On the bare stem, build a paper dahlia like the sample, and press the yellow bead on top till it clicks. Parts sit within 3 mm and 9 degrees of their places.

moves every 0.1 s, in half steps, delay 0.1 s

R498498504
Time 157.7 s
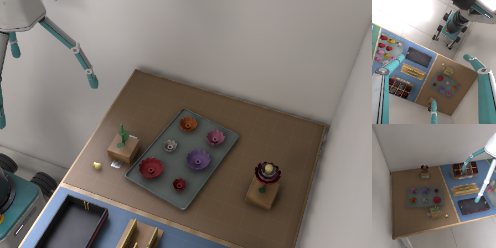C549 R437654403500600500544500590175t500404700i583548700m417548700e372615349

R504508506t500506500i495497500m505497500e510510492
R514524510500502500500t500512500i490494500m510494500e528524484
R528544514500506500500t500512500i490494500m510494500e540530482
R542562518500508500500t500511500i491495500m509495500e544530486
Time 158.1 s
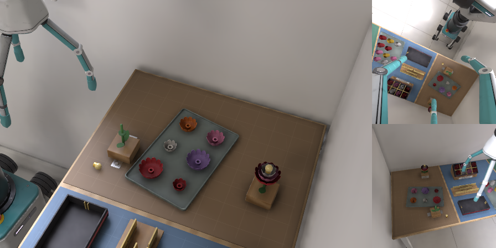C549 R438656403500600500544500590160t500413700i575543700m425543700e373616349

R550578522500510500500t500511500i490495500m510495500e544528492
R558592524500510500500t500511500i491495500m509495500e548528496
R564604526500510500500t500511500i491495500m509495500e554530498
R566608528500512500500t500511500i491494500m509494500e556530502
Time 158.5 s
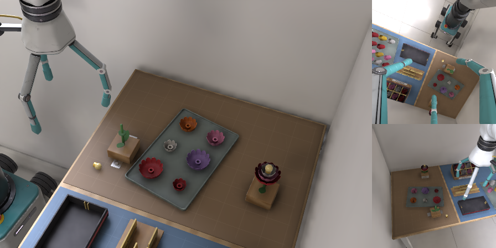C549 R447670406499600500549500587133t500428700i563537700m437537700e381620348

R566608530500512498500t500511500i491494500m509494500e558532504
R568608530500512498500t500511500i490494500m510494500e562534508
R568608528500512498500t500511500i490495500m510495500e562536510
R568608528500512498500t500511500i490495500m510495500e564536514
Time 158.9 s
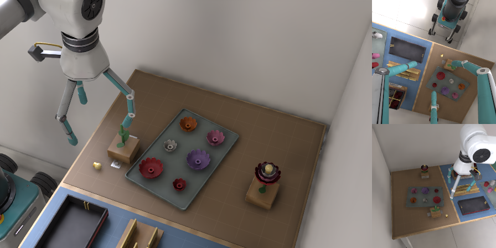C549 R459688411499600500555500583104t500443700i551529700m449529700e391625349

R566608528500512498500t500512500i490494500m510494500e566540516
R566608528500512498500t500512500i490494500m510494500e566542520
R566608528500512498500t500505500i491495500m509495500e566546520
R568608526500512498500t500504500i496497500m504497500e566546526
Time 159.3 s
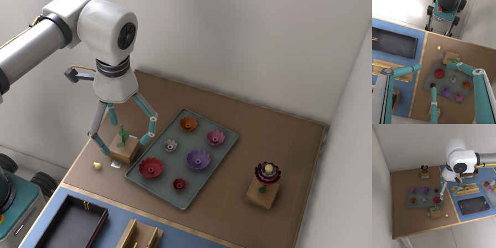C549 R470707415499600500561500579075t500458700i539522700m461522700e402631352

R564602526500512498500t500503499i498499499m502499499
R556596524500510498500t500504499i499499499m501499499
R544584520500508498500t500501500i499500500m501500500
R528572514t500499500
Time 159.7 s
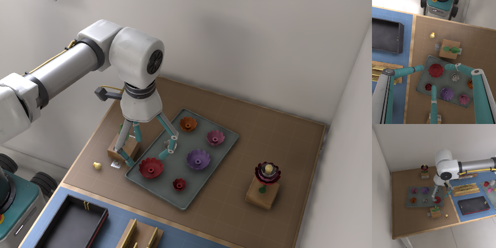C549 R481724419499600500566500575066t500462699i535520699m465520699e412638357

R514554508e524526506
R506540504t500499500
R500524502
hold
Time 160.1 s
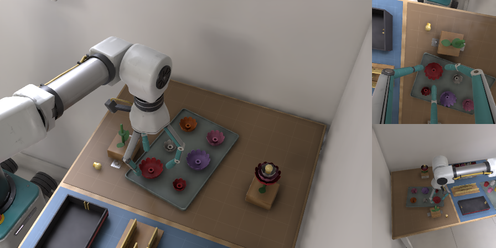C549 R484733420500600500567500574067t500460699i535520700m465520700e417643359

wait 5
R500498504
hold
R498500504
R498504502
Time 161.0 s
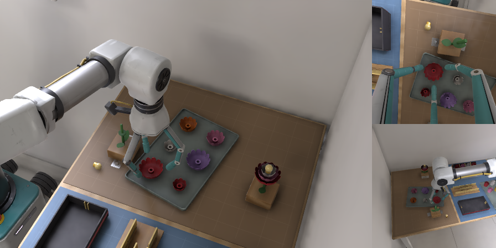C549 R484734420500600500567500574068t500460699i535520700m465520700e417643358

R496510502
R498516502500502502500
R498518502
R498514502
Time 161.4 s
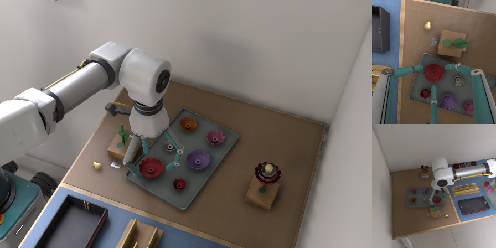C549 R483736420500600500567500574068t500460699i535520700m465520700e417644358

R498508502
hold
hold
hold
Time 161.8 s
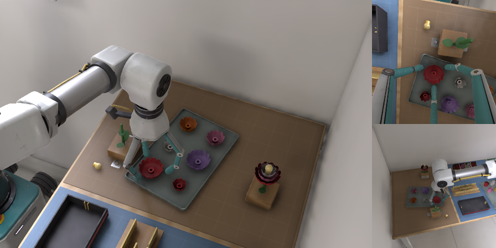C549 R483738420499600500568500574068t500460699i535520700m465520700e418645358

hold
hold
hold
R498496504
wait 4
Rt500505500i496497500m504497500
hold
Rt500505500i496497500m504497500
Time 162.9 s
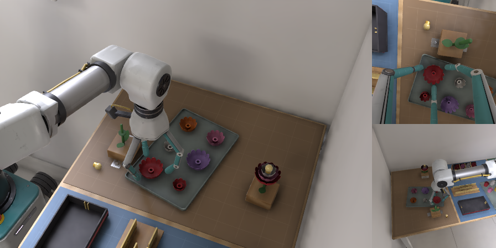C549 R483738420499600500568500574065t500461699i534520700m466520700e418645358

Rt500504500i495498500m505498500
Rt500501500i497499500m503499500
Rt500502500i498499500m502499500
Ri498499500m502498500
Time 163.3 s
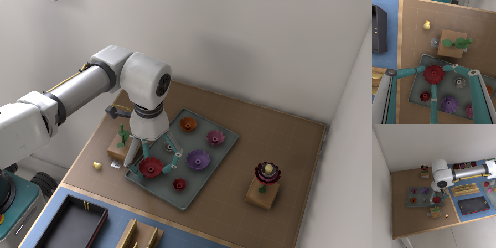C549 R483738420499600500568500574054t500467699i529517700m471517700e418645358

hold
hold
R500496502m502499499
R500484502498498500500i498499499
R500468504
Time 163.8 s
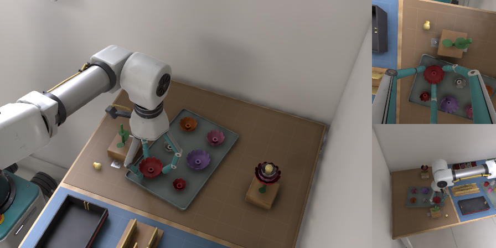C549 R483738420499600500568500574053t500467699i529517700m471516700e418645358

R498446506500496500500m502500500e492480506
R494428506500492500500e488474506
R486408512502488500500e482466506
R476396524502482502500
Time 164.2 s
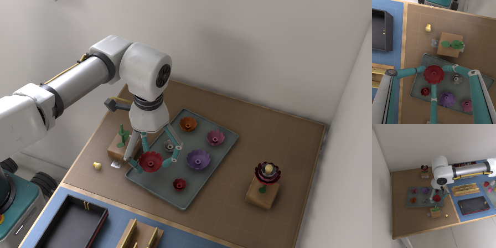C549 R483731420499600500566501575053t500467699i528516699m471517700e417642359

R458398540502474502500
R440410556502466502500m502499500
R432432562502462502500e486474510
R432454560504464504500e490482506
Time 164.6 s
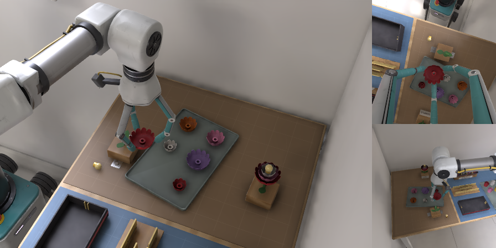C549 R477714426499600501555500583053t500467699i528516699m471517700e413636360

R446478550502472504500
R460498538502480502500
R476512524502488502500i499499500
R488516512m502498499
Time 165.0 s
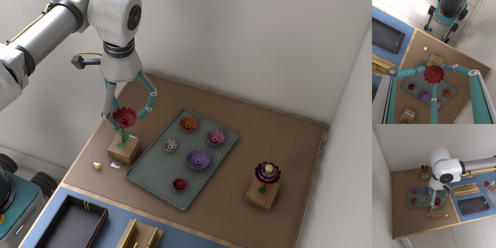C549 R467709434497600502540499592053t500467699i528516699m471517700e412633362

hold
Ri498499500
Rm501499500
hold
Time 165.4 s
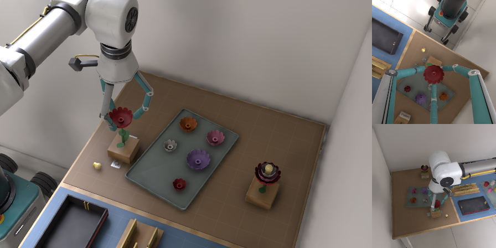C549 R466711435497600503537499593053t500467699i529516699m472516699e412634361

hold
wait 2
R498500502m502499500
R500504500
hold
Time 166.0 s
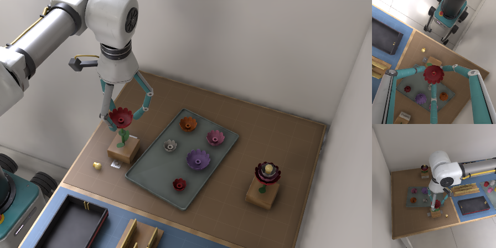C549 R466711435497600503537499593053t500467699i528516700m471516700e412634361

R500504500
R498504502
R498508502
R498508502
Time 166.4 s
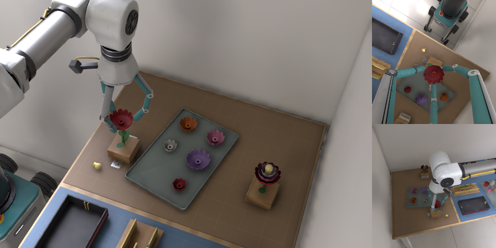C549 R466713435497600503537499593053t500467699i528516700m471516700e412634361

R500510502
R500512504
R500516504
R498518504
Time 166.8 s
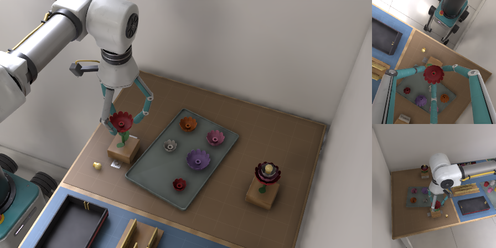C549 R466715435497600503538499593053t500467699i528516700m471516700e413635360

R498518502
R498518502e504506500
R500518502
R500514502
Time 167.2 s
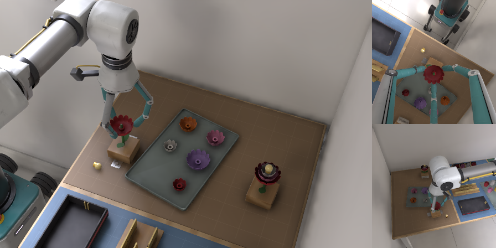C549 R466718435496600503537499593053t500467699i528516700m471516700e414637360

R500510502
hold
hold
hold
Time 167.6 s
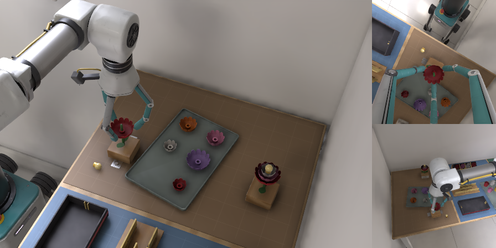C549 R466720435497600503537499593053t500467699i528516700m471516700e414637360

hold
Ri499499500m502500500
Rm501500500
Rt500499500i501500500m499500500
Rt500498500i501501500m498500500
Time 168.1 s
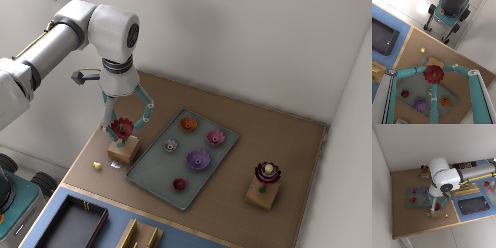C549 R466720435497600503537499593053t500467699i529516700m472517700e414637360

Rt500497500i502501500m498501500
Rt500497500i503502500m497502500
Rt500496500i504502500m496503500
Rm497502500
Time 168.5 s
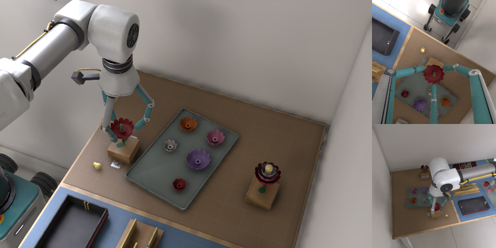C549 R466720435497600503537499593059t500464699i531518700m469518700e414637360

hold
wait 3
R500480504
R504464504
R524460508498498500500
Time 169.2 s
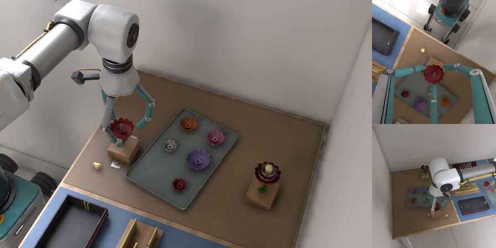C549 R466720435496600503537499593064t500461699i533519700m467519700e414637360

R550472512498496498500
R580496516e540516544
R600516518498494498500e554532554
R612528520498494498500e560538564
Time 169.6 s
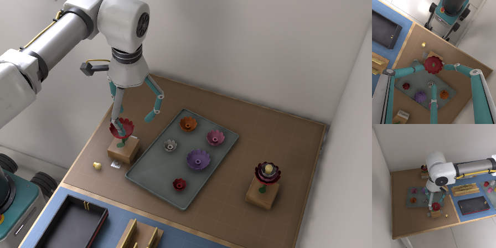C549 R473715436497600502536499593064t500461699i533519700m467519700e417637364

R616534522498494498500
R616534522498494496500
R614536522498494496500
R616536520498494496500
